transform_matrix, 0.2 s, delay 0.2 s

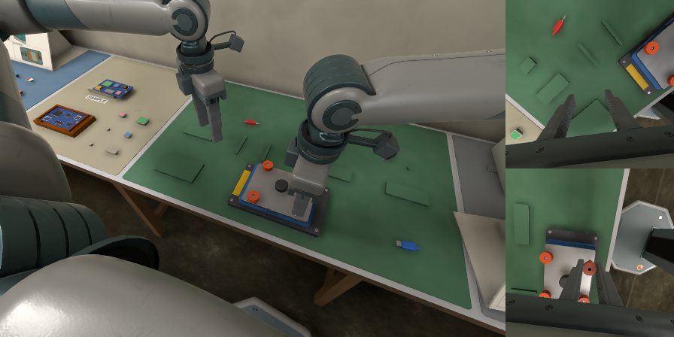R 377 68 88, 0 0 -100, -99 -11 0, 24. L 458 348 103, 0 0 -100, -45 -89 0, 60. Base. Camera 120 39 513, 54 30 -79, 48 -88 0
right matrix: 0.113 -0.994 0.002 0.377 -0.994 -0.113 -0.001 0.068 0.002 -0.002 -1.000 0.088; gripper: 0.024
left matrix: 0.892 -0.452 0.000 0.458 -0.452 -0.892 -0.001 0.348 0.001 0.001 -1.000 0.103; gripper: 0.060
base: 0.000 0.000 0.000

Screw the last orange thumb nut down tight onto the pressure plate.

right matrix: 0.169 -0.986 0.004 0.377 -0.986 -0.169 0.002 0.072 -0.001 -0.004 -1.000 0.076; gripper: 0.019
left matrix: 0.892 -0.452 0.000 0.458 -0.452 -0.892 -0.001 0.348 0.001 0.001 -1.000 0.104
